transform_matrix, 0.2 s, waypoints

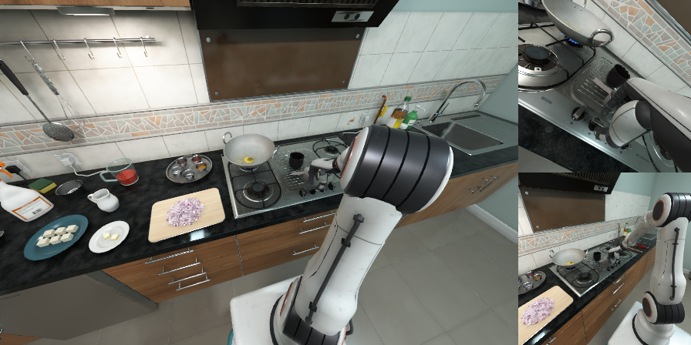R 524 -306 52, -1 2 -100, 100 0 -1, 14, tips 22 42 176, 22 93 178, 9 62 105, -14 57 94, -30 55 85. Base. Head -16 42. Camera 21 132 679, 71 -21 -67, -28 -96 0
matrix: -0.001 1.000 -0.005 0.524 1.000 0.001 0.018 -0.306 0.018 -0.005 -1.000 0.052; gripper: 0.014; thumb: 0.022 0.042 0.176; index: 0.022 0.093 0.178; middle: 0.009 0.062 0.105; ring: -0.014 0.057 0.094; little: -0.030 0.055 0.085
base: 0.000 0.000 0.000
head: -0.283 0.731

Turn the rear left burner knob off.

matrix: -0.010 1.000 -0.004 0.524 1.000 0.010 0.016 -0.305 0.016 -0.004 -1.000 0.045; gripper: 0.003; thumb: 0.023 0.051 0.174; index: 0.023 0.082 0.176; middle: 0.009 0.062 0.102; ring: -0.014 0.057 0.090; little: -0.030 0.056 0.082
